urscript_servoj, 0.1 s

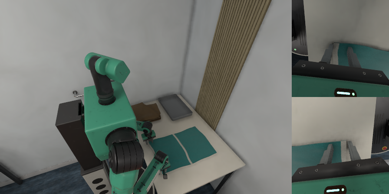R joints -16 14 -30 120 1 -95 -58, 304 -137 15, 9 0 -100, -100 -1 -9, 40. L joints -12 17 -36 119 4 -96 -50, 308 126 16, 8 0 -100, 100 1 8, 38. Torso joints 724. Base. Camera 55 -552 1080, 26 75 -62, 94 -34 -2
servoj([-0.2865, 0.2448, -0.5209, 2.0967, 0.0143, -1.6534, -1.0078]) # right
rq_move(163) # right
servoj([-0.2113, 0.3046, -0.6203, 2.0833, 0.0633, -1.6696, -0.8732]) # left
rq_move(166) # left
set_torso([0.724])
set_base([0.000, 0.000, 0.0000])

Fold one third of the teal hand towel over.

servoj([-0.2870, 0.2453, -0.5212, 2.0946, 0.0141, -1.6516, -1.0075]) # right
rq_move(162) # right
servoj([-0.2128, 0.3056, -0.6209, 2.0783, 0.0625, -1.6618, -0.8730]) # left
rq_move(165) # left
set_base([0.000, 0.000, -0.0002])
